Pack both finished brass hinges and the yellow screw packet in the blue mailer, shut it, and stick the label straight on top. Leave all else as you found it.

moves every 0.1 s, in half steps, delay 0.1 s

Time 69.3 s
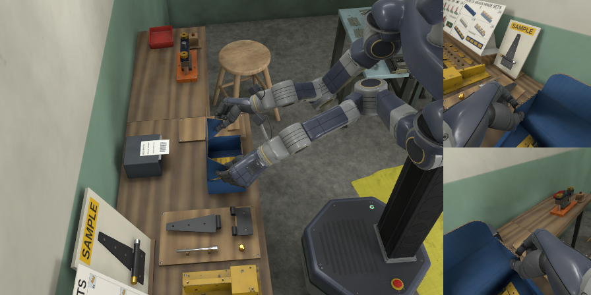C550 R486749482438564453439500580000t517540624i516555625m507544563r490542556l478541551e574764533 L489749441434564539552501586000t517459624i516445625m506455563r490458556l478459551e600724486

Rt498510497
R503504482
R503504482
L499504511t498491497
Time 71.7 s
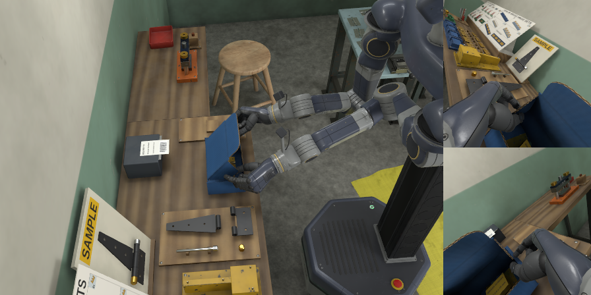C550 R497757484431542442436500577003t514535624i516561626m507544563r490543556l478542551e607774529 L494757442410533528530501595000t515461624i518446625m506455563r490457556l478458551e617730486

R511456553516488497500t501490500i499508499m500499507r500497504l501497504
R488426545529476493500t501484500i500514500m500500503r500499505l501498504
R473410529539466493500t501481500i500517500m500500502r500499505l500500503
R468406512545462491500i500512500m500501504r500501503l500500503e335456576
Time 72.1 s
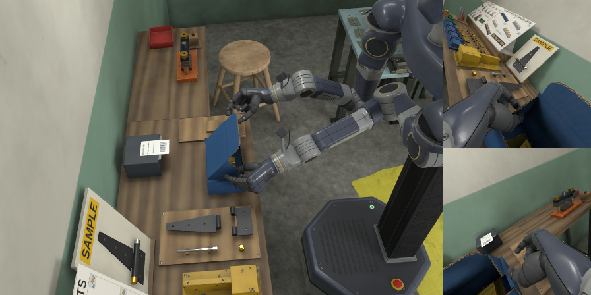C550 R497743495442556441424489565028t515517624i515577625m507543570r490540564l479539557e598772534 L494757442410533528530501595000t515461624i518447625m506455563r490457556l478458551e617730486

R464406492549460490500r500500502e328434546
R460406462553454489500e327412507
R454412436557450489500l500500501e337394477
R455430411559450489500r500500501e360382464
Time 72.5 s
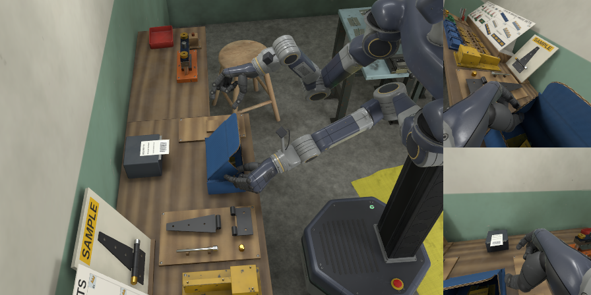C550 R490727491463578450409479534037t515511624i515583625m507544574r490540565l479539559e570760540 L494757442410534528530501595000t515461624i518446625m506455563r490457556l478458551e617730486

R461452395557452489500e388378466 Lt501489497i500510497
R475480393552456491500e421394465
R486500404546464493500e450420458
R494510423534472496500e471448458
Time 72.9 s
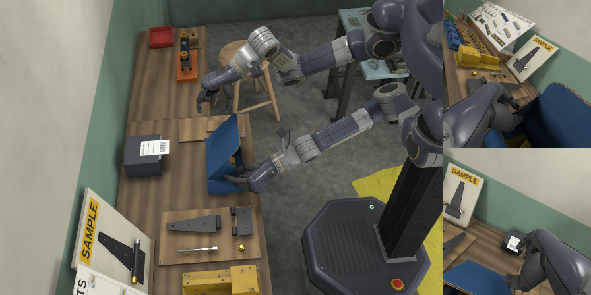C550 R484720470484596477402482492038t515510624i515583625m507544574r490540566l478539560e545735532 L494757442410533528530501595000t515461624i516447625m506455563r490457556l478458551e617730486

R499510446524480497500
R500508473
R500502492502498501500
hold
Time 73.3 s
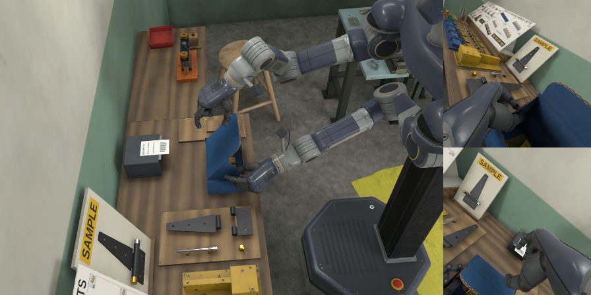C550 R483721461488599490403487478038t515510624i515583625m507544574r490540566l478539560e540726524 L494757442410533528530501595000t515461624i516447625m506455563r490457556l478458551e617730486

hold
R502500499
hold
R513506500
R529516500500498500500
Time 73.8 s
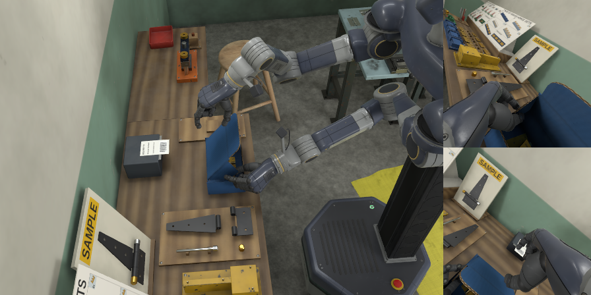C550 R483721461488599490404486478038t515510624i515583625m507544574r490540566l478539560e541726525 L494757442410533528530501595000t515461624i516447625m506455563r490457556l478458551e617730486

R542526502
R547532503501500498500
R542534500502500493500
R533536499504498486500
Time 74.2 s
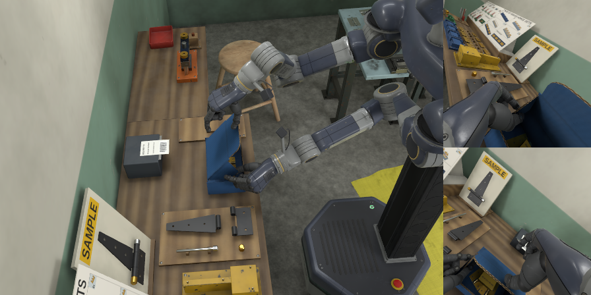C550 R492727462489599490404487477037t515511624i515583625m507544574r490540566l478539560e544734527 L494757442410534528530501595000t514461624i516447625m506455563r490457556l478458551e617730486

R523540500505498482500 Lt503488496i501508497
R514546498506500477500
R506550498506500477500t499497501
R499550498505500482500e504506499
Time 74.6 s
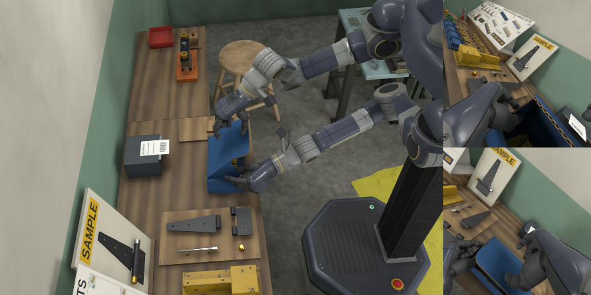C550 R496736462503600494403502476035t516513624i515583625m507544574r490540566l478539560e545736525 L494758442411535528531501595000t513462624i516447625m506455563r490456555l478458551e617730486

R491548498503500489500t499496501e506508505
R483546499503500495500t499496500
R477540499503500495500t499498500 Lt505488496
R472534498503500489500
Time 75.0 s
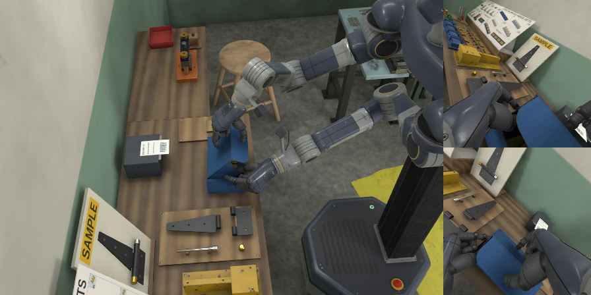C550 R494745462512599496403510476040t515508625i515583625m507544574r490540566l478539560e546737525 L494758442411535529531500595000t513462625i516447625m506455563r490456555l478458551e617730486

R479524498502500491500t499502500
hold
Rt499501500 Li501507497
Rt500505500i500495500r500500499
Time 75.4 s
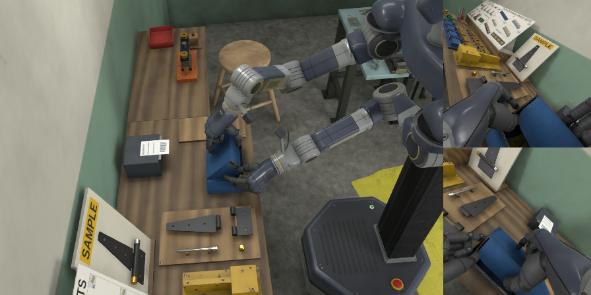C550 R491749462517598497404516476043t515506624i515583625m507544574r490540566l478539560e545736524 L494758442411535528531500595000t515461624i516447625m506455563r490456555l478458551e617730486

Rt501509500i501491500m500500498r500500497l501500498 Lt503489496
Rt501510500m500500497 Lt503488496
Rt500508500i500494500m500500497r500500497l501500497 Lt502494498i501504498
Rm500500497r500500497 L500496500t500500501i500500501
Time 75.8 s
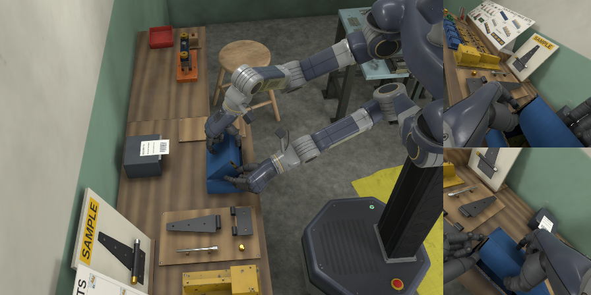C550 R491749462516599497404515477040t515507624i515580625m507544572r490540564l479539558e545736524 L494758442411535529531500595000t515461624i516447625m506455563r490456555l478458551e617730486

Rm500500497r500500497l500500498 L504494499t500502500i500498500
Rm500500497r500500497l500500498 L508494498t500503500i499497500
Rt501504500i501496500m500500497r500501498l500500498 L520496496t500504499i499496499
Rt501502500i501497500l500501499 L535498498
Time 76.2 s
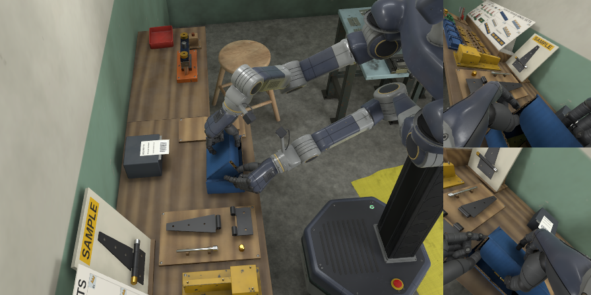C550 R491749462516599497404515476039t515508624i515580625m507544568r490540560l479540555e545736524 L495757442411534529531500595000t515464625i516444625m506455563r490456555l478458551e619730486

R504504499501500502500t500501500i500498500m500500501r499501500 L544496487t500506500i499493500m500501504r500500503l501502502
R506508500498502509500i500499500r499500501l500500501 L544492466t500508500i499491500r500503506l500501502
R509514502496502516500i500498500m500500503r500500502 L536488454m500501508r500504505l501502505
R509518503495502518500t500505501i500496500m500500501 L524486453t501504500m500500505r500501504l500500504
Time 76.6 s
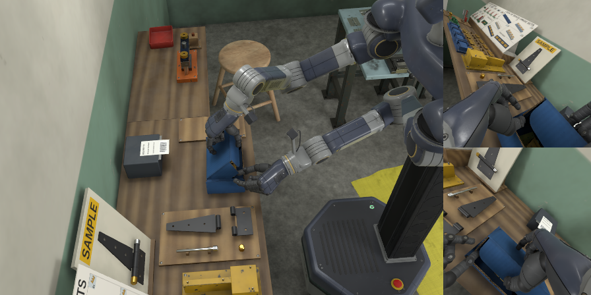C550 R491750462511599496403510477041t515506624i515581626m507544568r490541560l478540555e547739526 L503756437410534529530500595010t514471624i515436625m506456566r490459560l478460553e627736482

R511522503495502520500t500507500m500500499r500501500 L513490465m500499504r500499504l500501503
R511524503495502520500t500508500i500495499m500500498r500501498l500501499 L506494484m500500502r500499503l500500502
R511526503495500520500t500509500i500495500m500500498l500501498 Lm500500502r500500502
R511528503497500520500t501507500 Lm500500502r500500502l501500502
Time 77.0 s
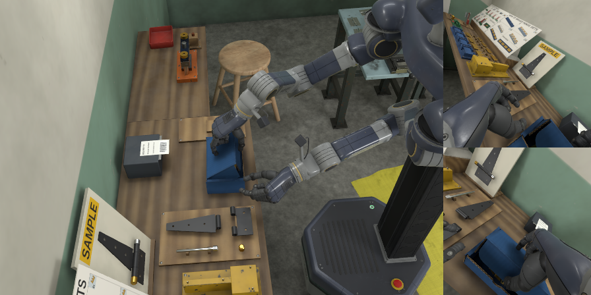C550 R493753462496600491403494478040t515507624i515581625m507544567r490542560l478540555e554747530 L506754431410534529531500595014t515474624i515433625m507456572r490459564l478461557e628740479

R513522502499500511500t500503500i500497500l501500500 Lm500500502r500501501
R513516502503500495500t500499500i500499500m500500501r500500501l500499501 Lr500501501
R513508502505500482500t499497500i500499500 Ll500500501
R515504502506500477500i500499500
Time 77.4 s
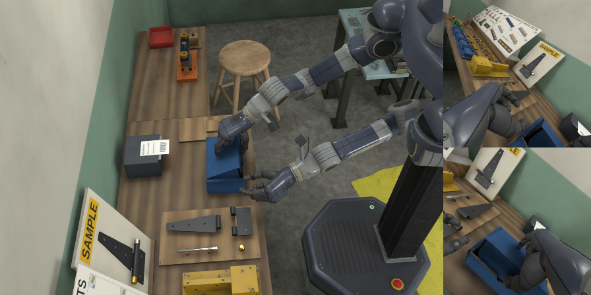C550 R495755462490599491403488477043t515507624i515585625m507544567r490542560l478540554e556750531 L506754431410534529531500595014t515474624i515433625m507457574r490460566l479461559e628740479

R515508502505500476500t500499500 L502500499
R515512500505500476500t500502500
R513516500508500477500i501493500
R508516500506500477500i501493501
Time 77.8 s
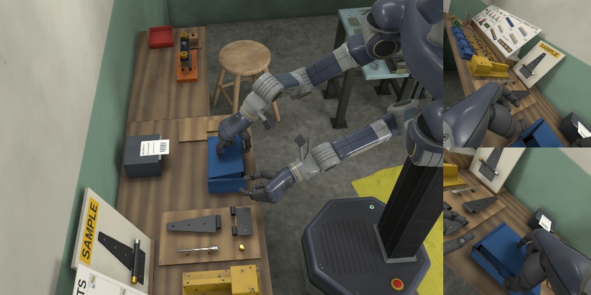C550 R498756462506600494403504477045t515506624i514589625m507544568r490542560l478540555e553747528 L506754431410534529531500595014t515474624i515433625m507457574r490460566l478461560e628740479

R506514498505500482500i501491501
Ri501492501
R506508500i501493500
Ri501492500
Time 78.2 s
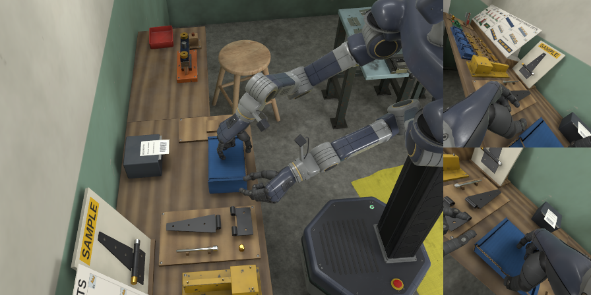C550 R499757463513599496403512478042t515507624i515585625m507544568r490542560l478540555e552745527 L506754431410534529531500595014t515474624i515433625m507457574r490460566l478461560e628740479

hold
R504496499t500507500i500492500m499500507r500499506l501499505
R504474499t501511500i500487500e483480499
R485452505498504509500t500511500i499488500m500500505e480474504 L499494498498502494500t500502500i500497500
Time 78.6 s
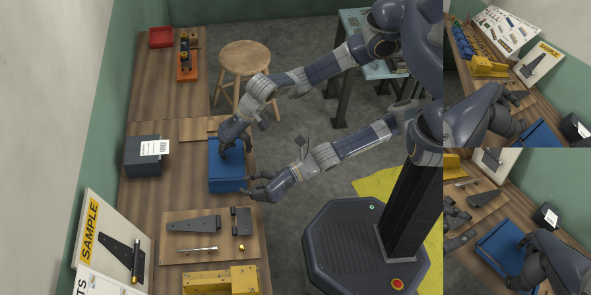C550 R499756463515599496403514478034t515511625i515577625m506544572r490541563l479539557e550744527 L506754431410534529531500595014t515474624i515433625m507457574r490460566l478461560e628740479

R456446513496508528500t500510500i500490500 L494488495495506483500
R427456521493512548500t500509500i500495500 L488480493486510467500
R406470528491516561500t500510500i500497500 L483472491479516450500
R394482529491520569500t500502499i500494499m500500499r500500499 L478468482475528445500e378470511
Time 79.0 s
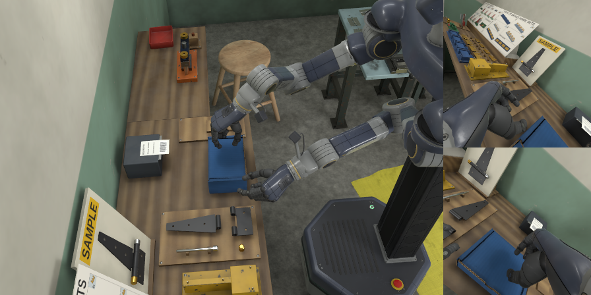C550 R486746466489599493402488485016t515523625i515566625m506544574r490541566l479539560e551744531 L504752430420552530536501593017t515476624i515430625m507456574r490460566l478461560e616736483

R390486530490520572500t500502500i500499500m499500500r500499500 L478470473476544453500e364492484
R397496524489518570500t500502499i500498499 L481476470483556470500e363504461
R409512516491518567500t501507499i501495499m500500499r500500499l500501499e530532504 L487484470492564486500e372508446
R423526508493516561500t500501500i499500500m501500500r499500500l500501500e519520494 L489488470496568495500e375504430
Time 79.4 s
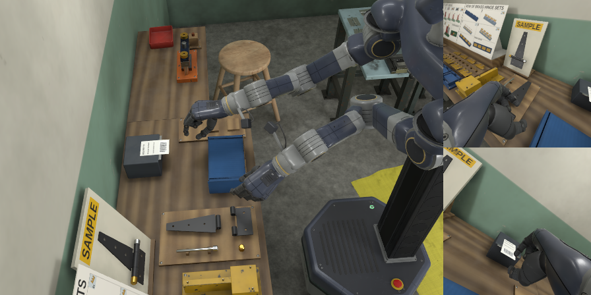C550 R461744472441580492419441501010t515528624i516563625m506544574r490540566l479539559e557751534 L500747425452578541565500576018t515476624i515430625m507456574r490460566l478461560e588735477

R444536500493512548500t500503500i500497500m500500499r500500499l500500499e517518478 L487488469498572499500e375494416
R467536493495506533500t499499501i499504501m500500501r500500501l500500501e513516473 L485488469498576501500e379484402
R486522494499502517500 L487488469498576501500e392478396
Rt500499500 L490488472498568499500e415476402
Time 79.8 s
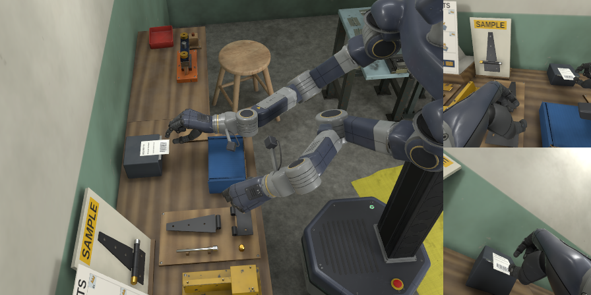C550 R449750473419559494441420509008t515530624i515562625m506544574r490540566l478539559e560754530 L498745419481580557595500531018t515476624i515430625m507456574r490460566l478461560e562732457

L492488481498552499500
L495492489500534500500
hold
L502498499501504502500
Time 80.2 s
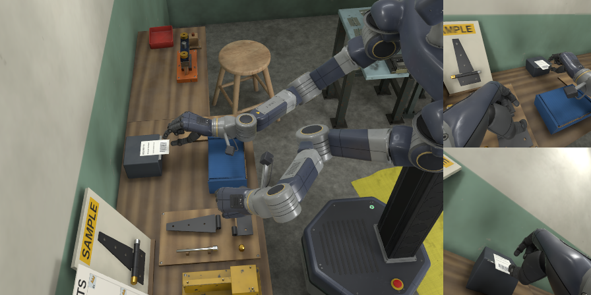C550 R449750472418558495442419508009t515529624i515564625m506544574r490540566l478539560e560754530 L496743415502581559600500497018t515476624i515430625m507456574r490460566l478461560e554729445

hold
hold
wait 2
R502498501 L501500502
R503498503
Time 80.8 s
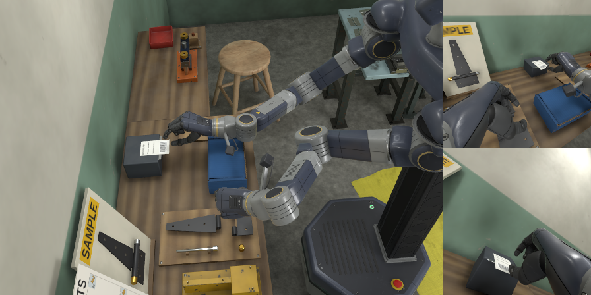C550 R449750473418558495442419508009t515529624i515564625m506544574r490540566l478539560e560754530 L496743415502581559600500496018t515476624i515430625m507456574r490460566l478461560e554729445

hold
L502498501
hold
hold
R500508500
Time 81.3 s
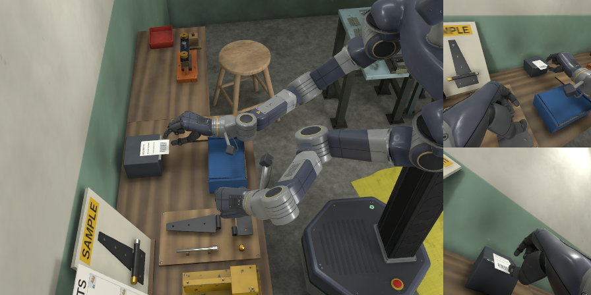C550 R449750473418558495442419508009t515529624i515564625m506544574r490540566l478539560e560754530 L496743416502581559600500496018t515476624i515430625m507456574r490460566l478461560e554729445

R500522500
R498532501
R496534499
R493524498
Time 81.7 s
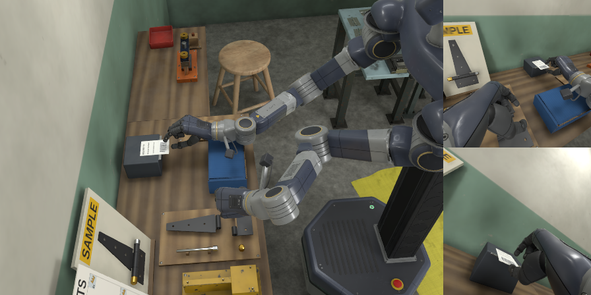C550 R448756473418558495442419509009t515529624i515564625m506544574r490540566l478539560e561755530 L496743416502581559600500497018t515476624i515430625m507456574r490460566l478461560e554729445

R489508499t500501500i500498500
R490500501t500504500i501495500
R496498499i501495500
R500498500t500504500i501494500
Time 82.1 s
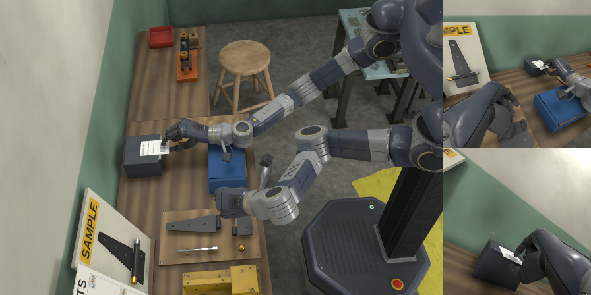C550 R446758473418558495442419509006t515531624i516561626m506544574r490540566l478539560e560754529 L496743416502581559600500497018t515476624i515430625m507456574r490460566l478461560e554729445

Rt500503500i500495500
Rt500503500i500495500
Rt500503500i501494500
Rt500504500
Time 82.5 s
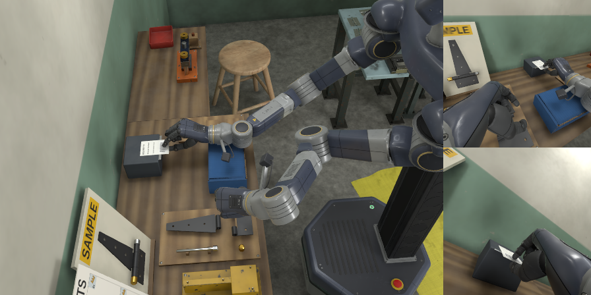C550 R446758473418558495442419509000t515535624i516555626m506544574r490540566l478539560e559754529 L496743416502581559600500497018t515476624i515430625m507456574r490460566l478461560e554729445

Rt500504500i500499499 L501498502500502500500
Rt500505500 L496500507497512503500
Rt500503499i500495498 L490500515492522507500
Rt501507497i502491497m500500498r500500498l501500499 L484498523486534510500
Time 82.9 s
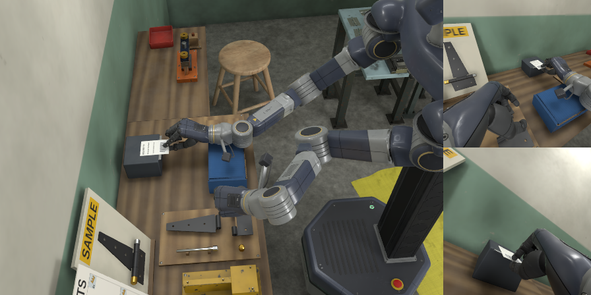C550 R446757473418558495442419509000t515536625i516553626m506544574r490540566l478539560e559754529 L496743417504582557600502490018t515476624i515430625m507456574r490460566l478461560e554729445

R500498500t501512496i502488496m500500497r500500497l501500497 L479498529483544513500
R508486500t501514495i502489496m500500497 L477498530484546515500
R517470501m500500497r500500497l501500497 L478498532484546515500
R525454501i502488495m500500497r500500497 L480498531484546515500e489484484
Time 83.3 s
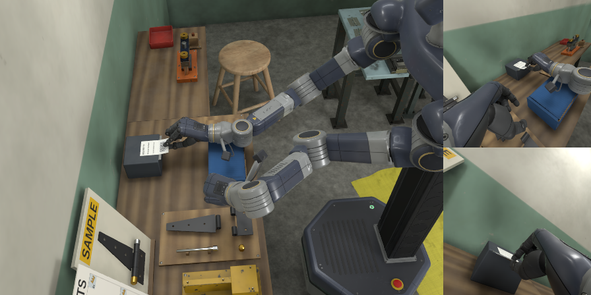C550 R446755473418558495442419508000t515540623i517550625m506544571r490540563l479539557e560754529 L490744423513590542589508455018t515476624i515430625m507456574r490460566l478461560e552728440

R536436502t501509497m500500497r500500497l500500498 L482496532484548515500
R550432500500502500500m500500497r500500497l500500498 L482496532484546515500
R565440495m500500497l500500498 L480500531484546515500
R581464486500502500500m500500497r500501497l500501498e523520506 L478498532484546515500
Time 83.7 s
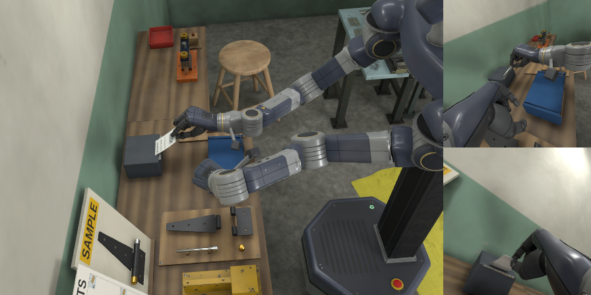C550 R455743473418558495442419509000t515540623i517550625m506544567r490540560l479540554e562755531 L486744429515595527569509428018t515476624i515430625m507456574r490460566l478461560e550726438

R592492479e534528501 L480498531484546515500
R597506476501502502500m500500497l500501498e542532494 L482498532484546515500
R599508475501504502500e545530491 L482498530484546515500
R599510475m500501498r499501499e545528489 L482500530484546515500
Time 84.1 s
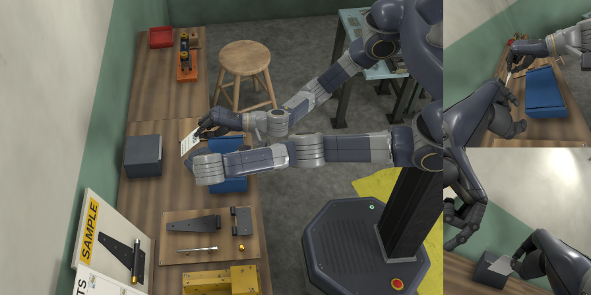C550 R477741468418557497443419510000t515540623i517550625m506544563r490541557l479541552e572763531 L481744436510599508534504406018t515476624i515430625m507456574r490460566l478461560e547719434

R595510474e543524489 L482500530484544515500
R579508479 L486500525487538512500
R560506484500502500500r500501499l500501499 L491498519490530509500
R533504490 L497498509493516506500
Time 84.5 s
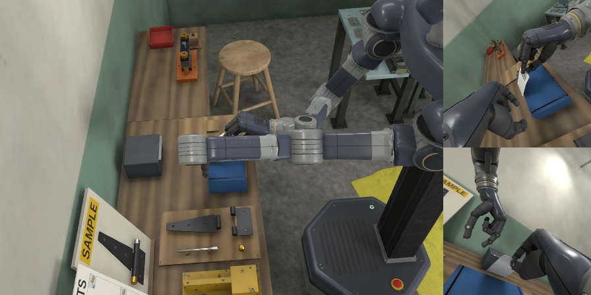C550 R494743463418557497443419510000t515540623i517550625m506545563r490542557l478541551e580767529 L477744441502600496505496400018t515476624i515430625m507456574r490460566l478461560e544713431

R512502497
L502500501
hold
L502498501
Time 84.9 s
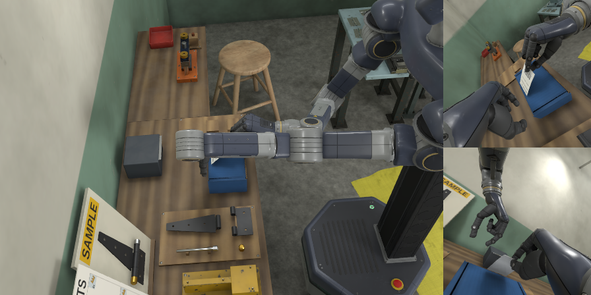C550 R495743463418557498443419511000t515540623i517550625m506545563r490542556l478542551e581768528 L477744441500600494503494400018t515476624i515430625m507456574r490460566l478461560e544713431

hold
R504504501 L509500508
R510514499 L519506522
R515524500 L530514539
R517528501 L539520553
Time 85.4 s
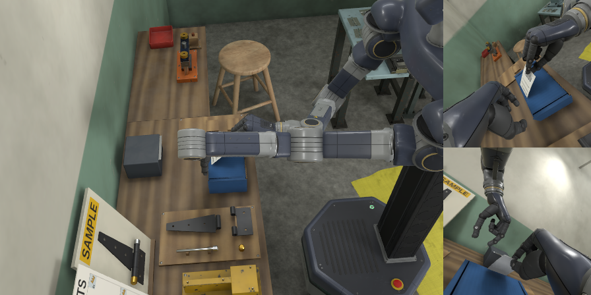C550 R496746463418557498443419511000t515540623i517550625m506545563r490542556l478542551e584769529 L479745444500600495504495400018t515476624i515430625m507456574r490460566l478461560e547717437

R517530501 L544524556
R515532500 L546528551500502500500
R512532499 L540534538
R510530499 L532536524e527532528
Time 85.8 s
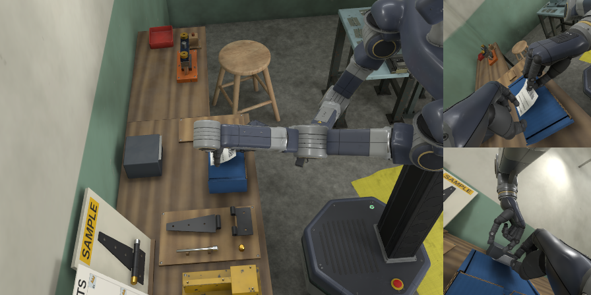C550 R499753463418557498443419511000t515540623i517550625m506545563r490542556l478542551e590771529 L488751455500600495503495400018t515476624i515430625m507456574r490460566l478461560e554728447

R506520500 L522534512
R504508499 L512528505
R502500499t501504499i501494498 L504518501
R500496500t500501500i500501500 L502510499
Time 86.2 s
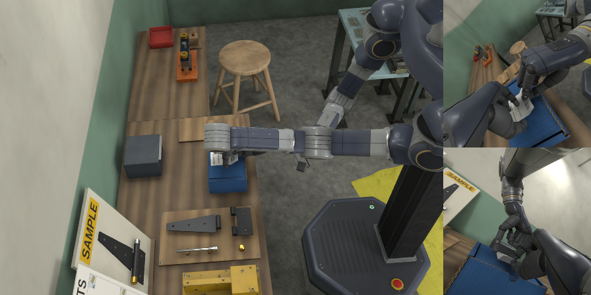C550 R500756463418557498443419511000t515540623i517550625m506545563r490542556l478542551e592771529 L491757458500600495503495400017t515476624i515431625m507456574r490460566l478461560e557732449

R500492500t500499500i500502500 Li500499501
R502492501t500497500i500503500
R502492501t500496500i499504500
R502492501t500495499i499509500m500500502r500499502l500499501 Li499498501
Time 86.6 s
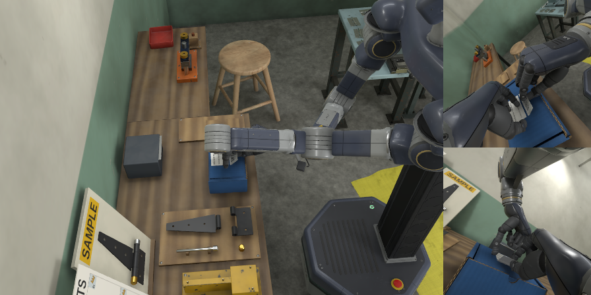C550 R500755463418557498443419511000t515536624i517552625m506545563r490542556l478542551e591771529 L491757458500600495503495400017t515476624i516432625m507456574r490460566l478461560e557732449

R502492501t500494499i499508500m500497504r500497503l501497503 L503508497i499497501
R504494501t500495500m500500505r500499506l500499504
Rm500500504r500499504l500499503
R508496500m500500507r500500503l500501504 Li499497501
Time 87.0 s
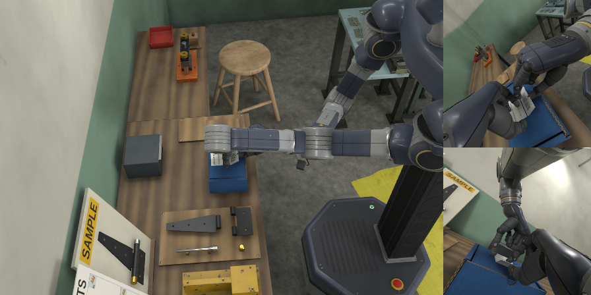C550 R500755463418557498443419511008t515528624i516560625m507543566r490540559l478540554e591771529 L491757458500600496503496400017t515476624i515431625m507456574r490460566l478461560e557732449

Rr500500502l501499504
Rm500500505r500500502l501499504 Li499496501
R508498498t500502499r500500502
R508498500t500503499r500500502
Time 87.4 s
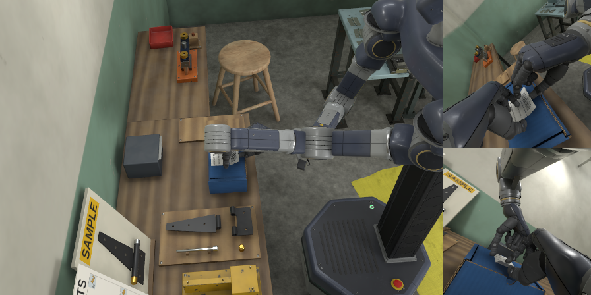C550 R500754463418557498443419511011t515526625i516561625m507543574r490540564l479539559e592771529 L491757458500600496503496400017t515476624i515431626m507456574r490460566l478461560e557732449

R508498500r500500502
Rt500503499 Li500495500
R508498498t499503499
R510498499t499503500
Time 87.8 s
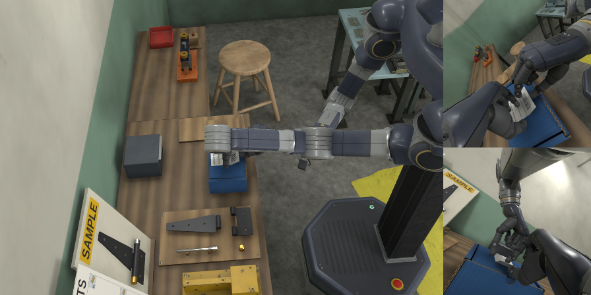C550 R501754463418557498443418511009t515528624i516561625m507543574r490540566l479539559e592771529 L491757458500600496503496400017t515476624i515431626m507456574r490460566l478461560e557732449

hold
R504500501t500502501 Li499496501
R506500500 Li499496501
R508500500
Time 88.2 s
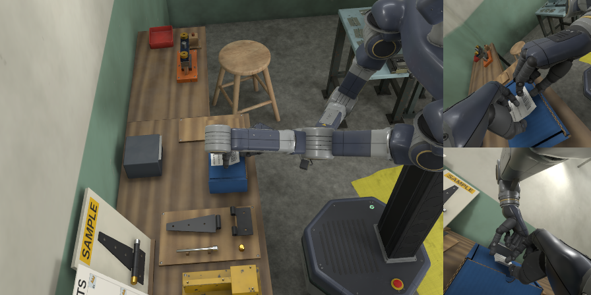C550 R502754463418557498443419511006t515531624i516561625m507543574r490540566l479539559e594772529 L491757458500600496503496400017t515476624i515430625m507456574r490460566l478461560e557732449

R510498499
R511498501
R511500501
hold
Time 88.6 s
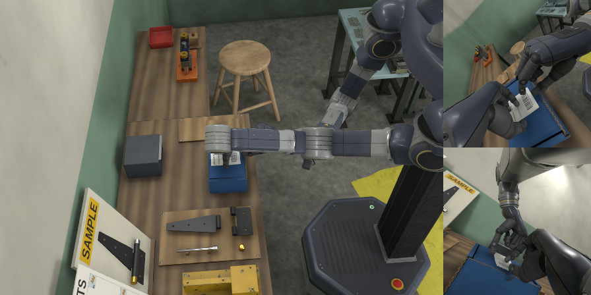C550 R504754463418557498443419511005t515532625i516561625m507543574r490540566l479539559e595772529 L491757458500600496503496400017t515476624i515430625m507456574r490460566l478461560e557732449

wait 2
Li500495501
hold
R500500500
hold
R500500500 Li499495501
hold
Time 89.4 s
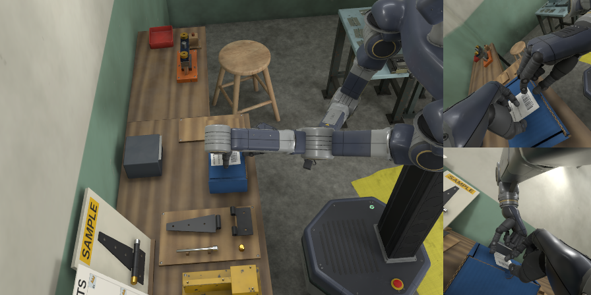C550 R505754463418557498443419511005t515532625i516561625m507543574r490540566l479539559e595772529 L491757458500600496503496400017t515476624i515430625m507456574r490460566l478461560e557732449

hold
R516496499
R534492502t500496500i499505500 L502506499
R545488512t500487500i499513500 L502498499
R549484525t500482500i499518500 L500490500
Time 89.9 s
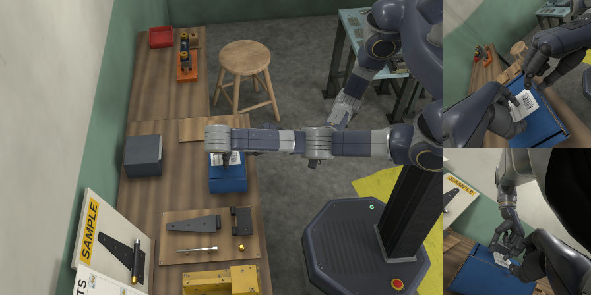C550 R510753464418557498443419511012t515527625i515566625m507544574r490540566l479539559e602773528 L491757458500600495503495400018t515476624i515429626m507456574r490460566l478461560e557731449

R545476545i500514500 L490482501
R540468563e649488462 L479478500i500502500
R537466577e640472465 L472490498i501504499
R536466579 L468506497
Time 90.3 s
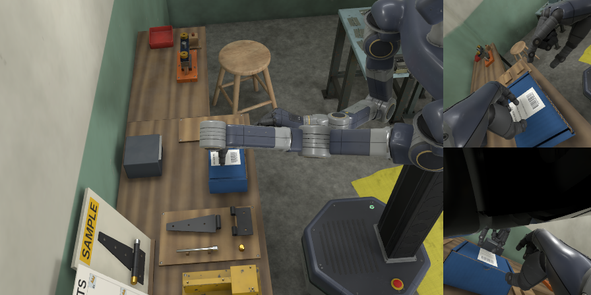C550 R519747477418558497443419511033t515514625i515580625m507544574r490540566l479539559e632771521 L487754458500600495503495400019t515476624i515428626m507456574r490460566l478461560e554727447

R529472569 L477516499
R520480548 L491520498i500501500
R512488526 L502516499
R507494508
